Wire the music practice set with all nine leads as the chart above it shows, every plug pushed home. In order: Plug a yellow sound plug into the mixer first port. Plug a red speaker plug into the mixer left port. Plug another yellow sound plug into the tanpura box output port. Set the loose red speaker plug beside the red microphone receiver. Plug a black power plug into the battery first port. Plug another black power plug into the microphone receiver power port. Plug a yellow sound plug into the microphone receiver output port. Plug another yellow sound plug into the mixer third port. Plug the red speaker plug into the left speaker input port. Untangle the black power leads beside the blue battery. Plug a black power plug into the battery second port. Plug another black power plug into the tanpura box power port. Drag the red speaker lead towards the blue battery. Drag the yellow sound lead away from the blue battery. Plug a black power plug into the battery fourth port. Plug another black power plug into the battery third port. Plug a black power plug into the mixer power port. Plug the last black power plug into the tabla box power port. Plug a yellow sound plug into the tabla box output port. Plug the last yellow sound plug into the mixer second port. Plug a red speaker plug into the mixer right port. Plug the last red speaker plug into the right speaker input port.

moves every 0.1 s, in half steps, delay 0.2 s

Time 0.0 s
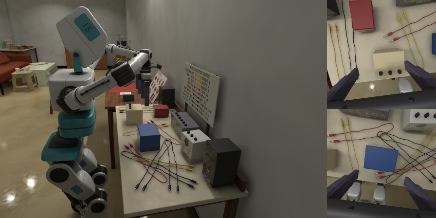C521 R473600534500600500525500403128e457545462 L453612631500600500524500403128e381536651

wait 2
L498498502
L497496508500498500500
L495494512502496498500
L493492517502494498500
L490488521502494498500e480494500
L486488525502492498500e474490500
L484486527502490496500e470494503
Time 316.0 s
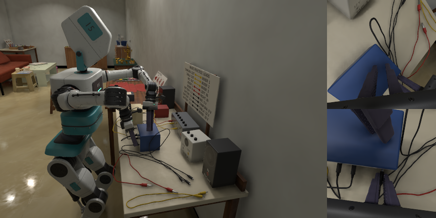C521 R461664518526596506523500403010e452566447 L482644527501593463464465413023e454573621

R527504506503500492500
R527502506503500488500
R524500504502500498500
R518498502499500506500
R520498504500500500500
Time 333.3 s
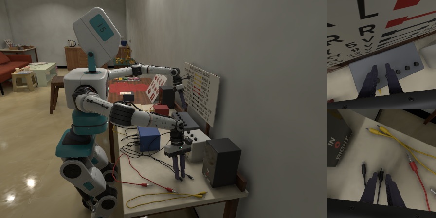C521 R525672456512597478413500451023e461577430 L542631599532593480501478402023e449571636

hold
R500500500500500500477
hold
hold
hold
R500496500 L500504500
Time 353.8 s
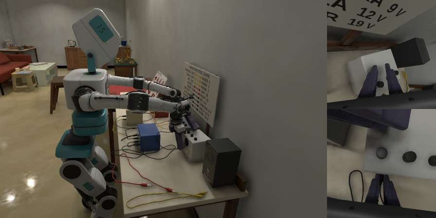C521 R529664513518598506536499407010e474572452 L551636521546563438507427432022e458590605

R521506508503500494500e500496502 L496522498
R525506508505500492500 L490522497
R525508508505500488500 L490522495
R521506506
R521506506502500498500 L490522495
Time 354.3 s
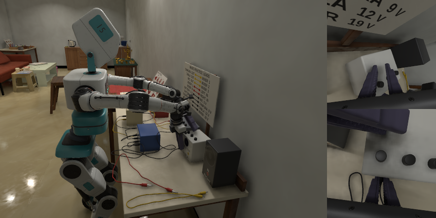C521 R530664513521598508535500406010e475571452 L551636521548563438507427432022e458589606

R521504506498500504500
R521506506500500498500
R521506508505500492500
R521506508505500490500
hold
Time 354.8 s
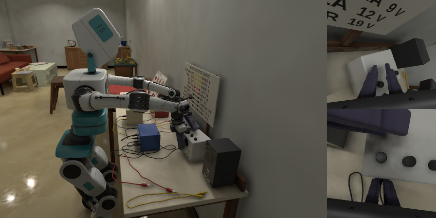C521 R530664513519598507536500407010e475572453 L551636521548562438507427432022e458589606

hold
R510506503502500498500 L494522497
R500506498502500500500 L498522498
R498506498 L498522500
hold
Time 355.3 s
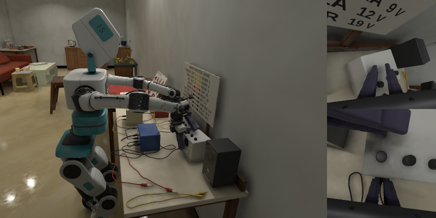C521 R530664513520598507536499407010e475572453 L551636521547563438507427432022e458589606

hold
R498506500498500502513
hold
hold
hold
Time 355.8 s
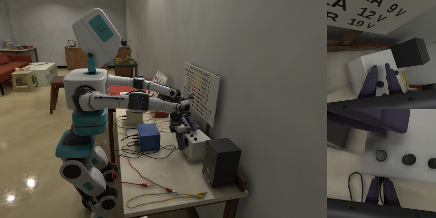C521 R530664513521598507535500407011e475572452 L551636521547563438507427432022e458590605

R497488494 L498506500
R493468485 L498480500
R496456458502504500500e477476462 L498452500
R505460419502510498500e465482441 L502432500
R514474388500514498500e458494431 L502450500
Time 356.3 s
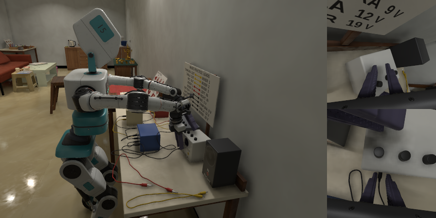C521 R529660511520598507535500406023e473570450 L551633521546564438508428431023e458588605

R521492378500516500500e458504437 L502478498
R525502377500516500500e461512445
R527504379500516498500e464514453
R527506377500516498500
R529506377500516498500
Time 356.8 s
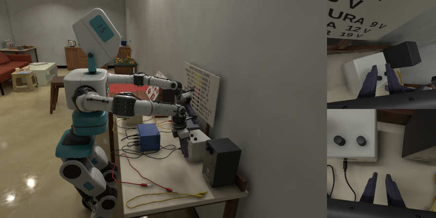C521 R534656477523597505521500402023e460570431 L551624521546564438508428431023e458583604

R527506377500516498500
R527506377498516498500e484510483
R526506381498516498500e489508489
R526506387500516496500e495512492
R522506406500514498500
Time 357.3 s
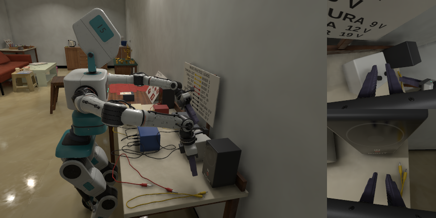C521 R542657443525597502506500400023e454574424 L551624521546564438508428431023e458583604

R514504434498510498500
R509500465
hold
hold
hold
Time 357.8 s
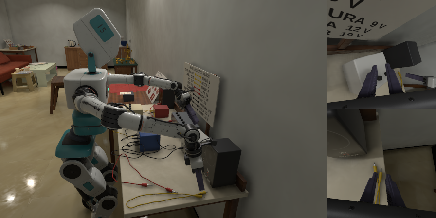C521 R545658427526597500498500400023e454576424 L551625521546564438508428431023e458583605

hold
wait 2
R498500500
hold
R500500500
hold
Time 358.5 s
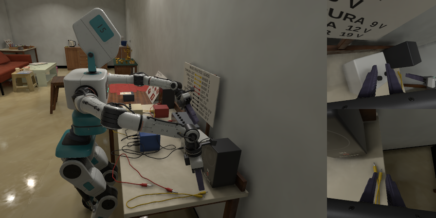C521 R545658427526597499498500400023e454576424 L551625521546564438508428431023e458583604

R502502500500500500506
R514508497
R530518495
R540530494500498500500
R543536492
R532540493500498500500
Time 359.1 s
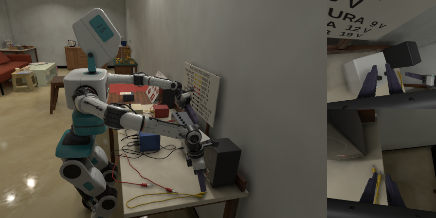C521 R549661427526597500499500400029e460579429 L551625521546564438508428431023e458583604

R518542496
R508536497
R502528498
R494516499
R486506497
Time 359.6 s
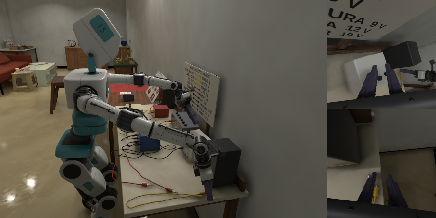C521 R555671425525597500500500400029e466586436 L551625521546564438508428431023e458583604

R486498497
R486500501
R491500511e493486491
R495500516
R498500520
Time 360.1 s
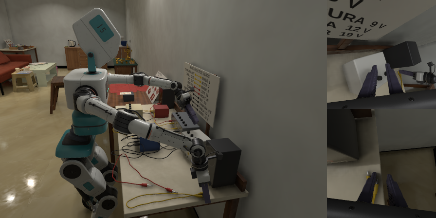C521 R552673425526597500500500400029e463585432 L551625521546564438508428431023e458583604

R495500516
R488500505
R481500492
R479500488
R477500490
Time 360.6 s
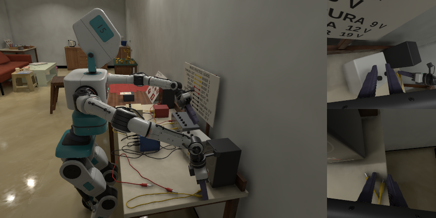C521 R551673429526597500500500400029e462583431 L551625521546564438508428431023e458583604

R477500494
R480500500
R488500505
R495498507
R498496504
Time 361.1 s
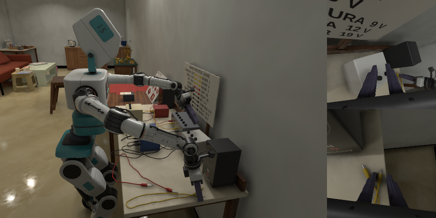C521 R544672427526597500500500400029e456582425 L551625521546564438508428431023e458583604

R500494502
hold
hold
hold
R498500502500508500497
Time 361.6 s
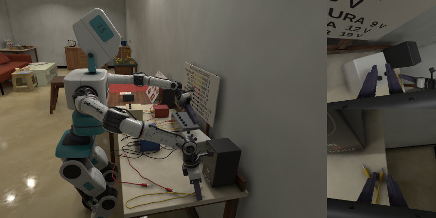C521 R544671428526597500500500400029e456581425 L551625521546564438508428431023e458583604

R496500502500514500500
R498500502500510500500
R500500500500504500496
hold
R500500500500500500497
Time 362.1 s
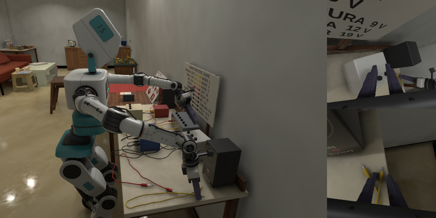C521 R544671428526597498493500400027e456581425 L551625521546564438508428431023e458583604

hold
R500502500500500500497
hold
R500500500500500500497
hold
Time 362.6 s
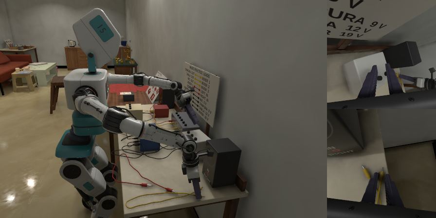C521 R544672428526597498493500400019e456581425 L551625521546564438508428431023e458583604

R500500500500500500497
R500504500
R500506500500500500497
R500506500
R500508500
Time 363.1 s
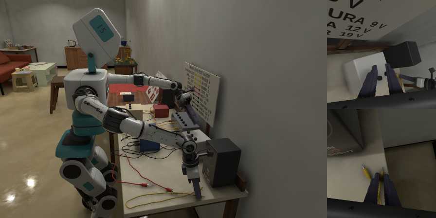C521 R544672428526597498493500400013e456581425 L551625521546564438508428431023e458583604

hold
hold
R500504500
R500502500
hold
L500500500
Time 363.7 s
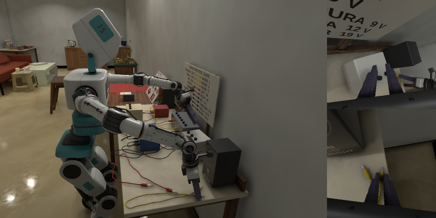C521 R544672428526597498493500400011e456581425 L551625521546564438508428431023e458583604

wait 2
R500502500500500500494
R500498500500500500494 L500502500
R498476500500500500494 L500516500
R496448500 L498530500500502500500
R488416505500496500500 L498536500
R479394508500494502500 L500538500
R467386517500492502500 L500524500
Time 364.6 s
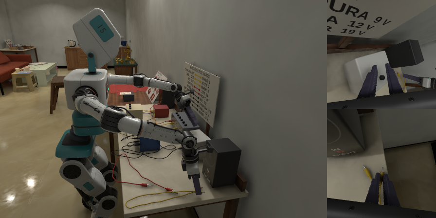C521 R542662429527596498494500400010e452578422 L551630521545564438508428431023e458586605

R460388528500490500500 L500508500
R458392544500486500500
R457400558502484500500
R460408572502484498500
R461418582500484498500e494476501
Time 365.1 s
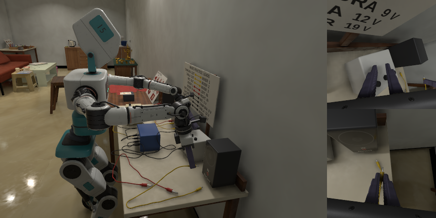C521 R533634437528596501503500400010e443573416 L551633521545564438507428431023e458588604

R463444598500482500500e503474506
R468476611502480500500e515480513
R478518612502480502500e526488518
R487554606500482502500e534494523
R494580595500484504500e539496527
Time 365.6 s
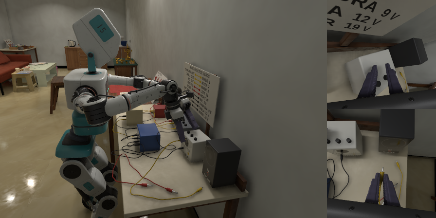C521 R524619462529595505520499402010e442568416 L551633521545564438508428431023e458588604

R498592587500486504500
R501598580500488502500
R504600572502490502500
R511604555502494502500
R519604536500496500500e539526535
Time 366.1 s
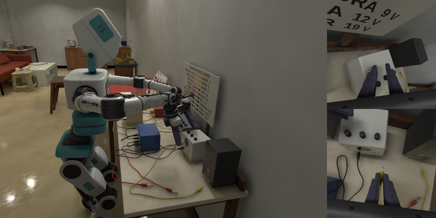C521 R523643486525596508533499406010e454568425 L551633521545564438508428431023e458588604

R526582522e533520533
R527552514
R517524507
R506508501
hold
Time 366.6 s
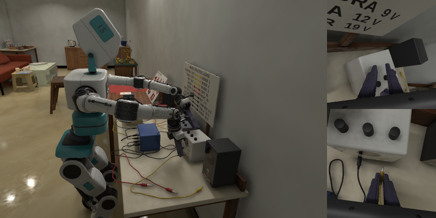C521 R528664494524597509535500406010e465574435 L551633521545564438508428431023e458588604

hold
R508498505502500498500 L500512500
R515496513 L500524500
R519498512 L500528500
R519500508 L500524500
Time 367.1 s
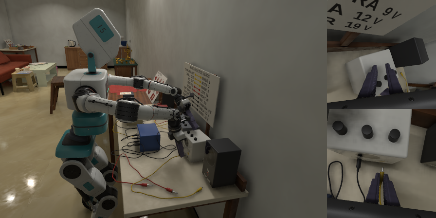C521 R530664495525596510535500406010e465575435 L551635521545564438508428431023e458589604

R517500507 L500522500
R514502505500500498500
R512502503
hold
hold
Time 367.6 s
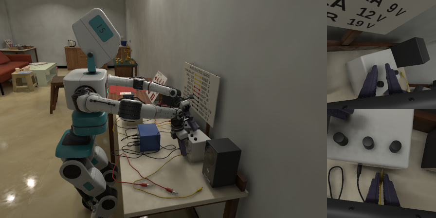C521 R533664497525596509535500406010e468575439 L551636521546563437507427432022e458591605

R518500504502500498500 L496522496
R529500507502500496500 L492522495
R527500508503502492500 L490522495
R525500506
R522498504502500498500
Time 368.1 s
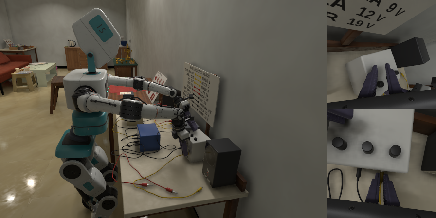C521 R535664498526596509535500406010e469576440 L551636521547563438506427432022e458591605

R520496504498500504500
R518498504500502498500
R516500505503502492500
hold
hold
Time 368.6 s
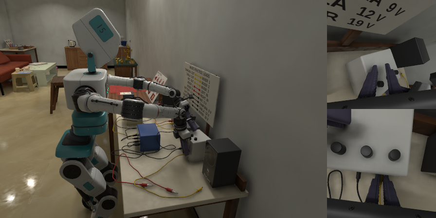C521 R536664498524597509535500406010e470576442 L551636521547562438506427432022e458591606

R508498499502500496500 L494522497
R500500496500500498500e498488498 L498522498
R498498496e498490498
L498522500
hold
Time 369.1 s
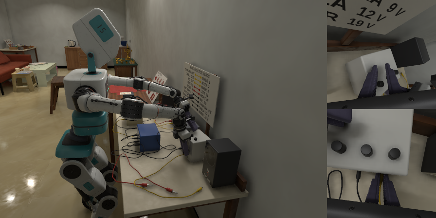C521 R536664498525596510535500406010e469575441 L551636521546563438507427432022e458591606

hold
R498500496500500502513
hold
hold
hold
R497490494 L498508498
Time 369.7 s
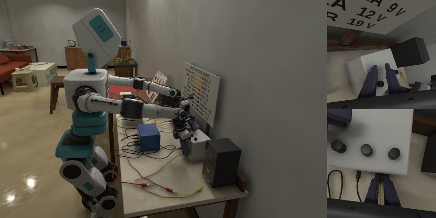C521 R536664498525596510536500407022e469575441 L551636521546563437507427432022e458591605

R493468485 L498484498
R494458456500496500500 L498462504e504470502
R503462415498492500500 L497444516500502500500e501466516
R514478386500488500500 L496456545e498476542
R521494378500486502500 L493478579500504500500e490494571
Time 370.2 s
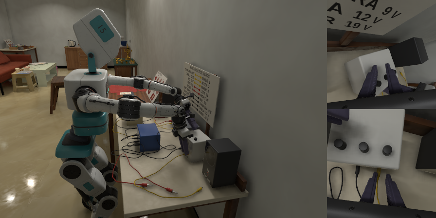C521 R534658493525596510536500407023e465573436 L550632521545564438508428431023e458588605

R525504375498486502500 L489494605500506500500e486506586
R525506377498486500500 L488500616500508502500e479510582
R525510377500488500500 L486506618500508502500e475516577
R526510381500488500500 L486506618498508500500e472516573
R522506404498490498500 L489508619498506500500
